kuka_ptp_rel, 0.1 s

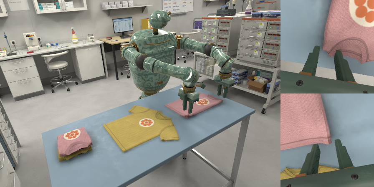R joints 105 16 -105 46 -108 99 88, 665 -182 58, -4 1 -100, 100 1 -4, 31. L joints 98 12 -88 50 119 -106 -18, 657 124 55, 0 0 -100, -100 -1 0, 30. Torso joints 227. Base. Camera 1318 -837 606, -79 44 -43, 51 86 -7

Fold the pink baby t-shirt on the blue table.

R: PTP_REL {A1 1.46, A2 3.73, A3 0.49, A4 8.05, A5 -0.69, A6 -0.49, A7 4.49}
R: GRIP(33.7)
L: PTP_REL {A1 1.50, A2 2.71, A3 -1.72, A4 6.44, A5 1.50, A6 0.39, A7 3.55}
L: GRIP(33.9)
SET_torso({t1 -1.2})
